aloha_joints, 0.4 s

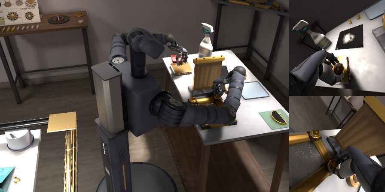R joints 65 12 -50 61 83 -86 -58, 602 -21 803, 0 -1 -100, -11 99 -1, 18, tips 15 30 124, 21 64 125, 4 63 125, -12 59 122, -28 61 109. L joints 93 63 -96 98 67 -57 42, 608 337 851, 0 0 -100, -100 1 0, 40, tips 15 -20 124, 21 -74 125, 4 -75 125, -12 -69 122, -28 -71 109. Torso joints 555. Base. Camera -561 -975 1887, 44 67 -60, 83 -56 -2
[1.625, 1.103, -1.671, 1.704, 1.177, -0.997, 0.725, 0.41, 0.015, -0.020, 0.124, 0.021, -0.074, 0.125, 0.004, -0.075, 0.125, -0.012, -0.069, 0.122, -0.028, -0.071, 0.109, 1.139, 0.215, -0.867, 1.071, 1.440, -1.507, -1.018, 0.19, 0.015, 0.030, 0.124, 0.021, 0.064, 0.125, 0.004, 0.063, 0.125, -0.012, 0.059, 0.122, -0.028, 0.061, 0.109, 0.555, 0.000, 0.000, 0.000]

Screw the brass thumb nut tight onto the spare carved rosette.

[1.622, 1.104, -1.673, 1.703, 1.175, -0.994, 0.726, 0.26, 0.015, -0.035, 0.121, 0.021, -0.065, 0.124, 0.004, -0.070, 0.124, -0.012, -0.069, 0.122, -0.028, -0.071, 0.109, 0.987, 0.327, -0.866, 1.522, 0.918, -1.323, 0.037, 0.03, 0.017, 0.041, 0.121, 0.020, 0.058, 0.124, 0.004, 0.061, 0.125, -0.012, 0.059, 0.122, -0.028, 0.061, 0.109, 0.557, 0.000, 0.000, 0.000]
